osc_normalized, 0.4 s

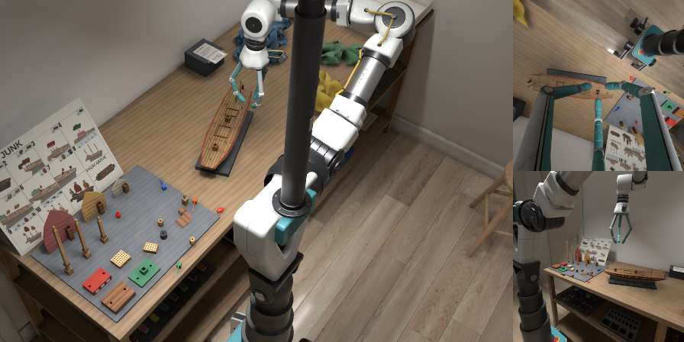R 365 -377 318, 1 3 -100, 0 100 3, 32, tips 0 -22 200, 19 11 200, -19 11 200. Base. Camera -383 713 1524, 36 -55 -76, -81 -59 5

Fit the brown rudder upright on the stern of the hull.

[-0.040, -0.034, -0.060, 0.130, -0.033, 0.020, 0.64, 0.000, 0.000, 0.000, 0.000, 0.000, 0.000, 0.000, 0.000, 0.000, 0.000, 0.000, 0.000]
